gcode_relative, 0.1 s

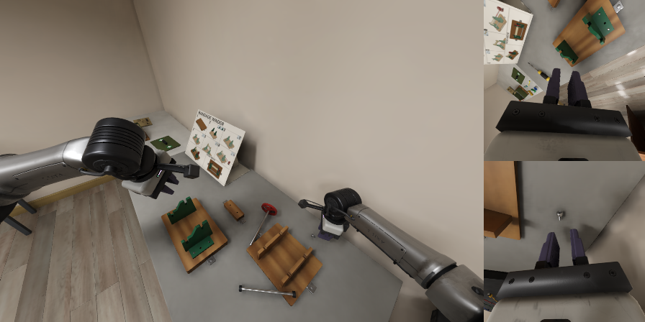R 657 -73 47, 0 0 -100, 100 10 0, 22. L 405 351 309, 39 12 -91, -90 -17 -41, 17. Base. Head 29 37. Camera 236 41 609, 70 38 -60, 48 -88 0

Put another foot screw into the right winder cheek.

T1 G91 G1 X-1.1 Y12.2 Z-5.6 A0.0 B0.0 C-2.2 S22.2
